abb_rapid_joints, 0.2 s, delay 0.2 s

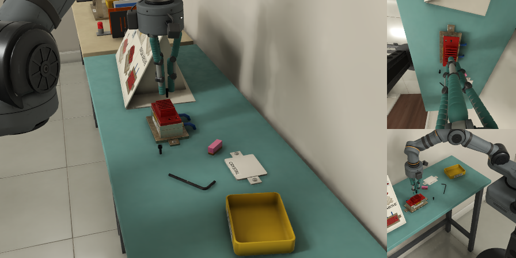R joints -5 -50 53 65 -20 72 -103, 493 396 114, 0 0 -100, 67 74 0, 12. Torso joints 849. Base. Camera 297 -572 550, 23 84 -49, 96 -27 -2
MoveAbsJ [-4.5,-49.8,53.3,65.2,-20.4,72.4,-103.2], vmax, fine, tool0;
g_MoveTo 11.7;
Set_torso [848.7];
Set_base [0.0,0.0,0.0];

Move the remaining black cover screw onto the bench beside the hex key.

MoveAbsJ [12.5,-60.6,47.1,83.4,-15.3,58.1,-92.7], vmax, fine, tool0;
g_MoveTo 0.0;
Set_base [-0.2,0.0,0.0];
